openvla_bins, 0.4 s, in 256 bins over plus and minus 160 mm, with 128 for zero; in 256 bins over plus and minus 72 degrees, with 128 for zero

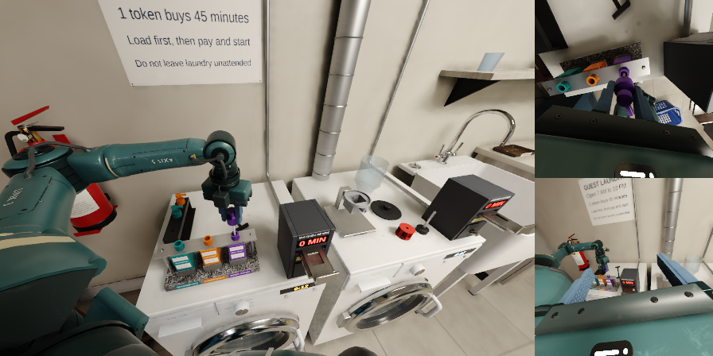R 312 41 40, -48 -44 76, 87 -33 36, 110. L -98 109 492, 0 82 57, 97 14 -19, 32. Base. Head 25 34. Camera 593, 0 -83 -56

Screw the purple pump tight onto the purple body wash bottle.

128 128 128 128 128 128 255 128 156 147 128 128 128 44 128 128 128 128 128
